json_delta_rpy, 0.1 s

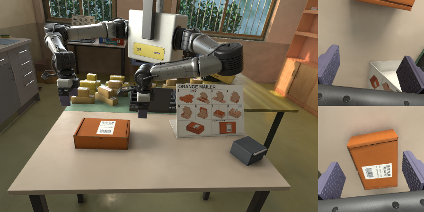R 544 -135 1028, 0 0 -100, -85 -53 0, 94. L 400 172 1014, -14 -9 -99, -83 -53 17, 94. Base. Camera 1077 580 1436, -80 -39 -45, -47 88 9

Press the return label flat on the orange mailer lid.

{"right": {"position": {"x": -0.3, "y": 0.8, "z": 0.1}}}
